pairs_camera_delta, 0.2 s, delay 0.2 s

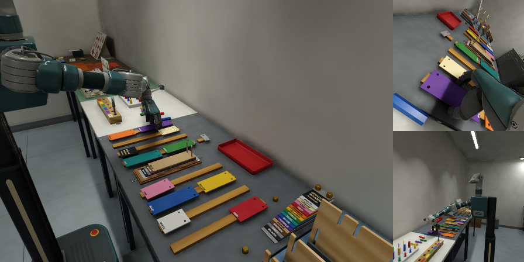R -216 -31 1272, 0 89 46, 52 39 -76, 56, tips 15 10 124, 24 82 125, 7 81 125, -10 40 64, -21 39 58. Base. Camera 598, 0 -88 -47

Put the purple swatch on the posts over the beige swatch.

position x=+1 y=-36 z=-24 grip=-3 thumb thumb_x=+0 thumb_y=+2 thumb_z=-1 index index_x=+0 index_y=+0 index_z=+0 middle middle_x=+0 middle_y=-2 middle_z=+0 ring ring_x=+0 ring_y=+0 ring_z=+0 little little_x=+0 little_y=+0 little_z=+0
